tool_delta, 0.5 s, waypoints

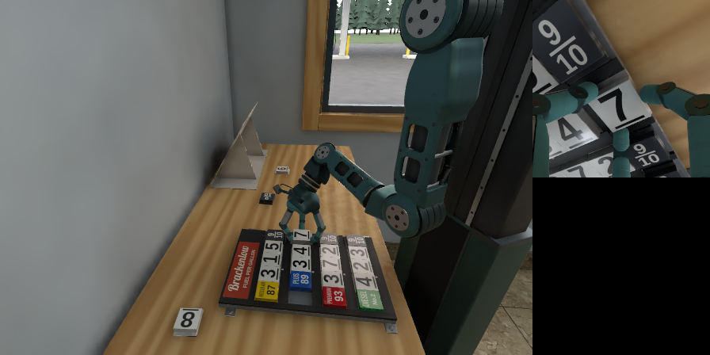R 97 542 672, -1 100 -3, 92 2 38, 53, tips 0 -36 152, 26 15 151, -33 19 152. Base. Camera 573, -1 47 89, 100 1 0

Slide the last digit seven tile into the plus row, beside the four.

R485491498503493499517t500494500i509506501m494504500 B500500500
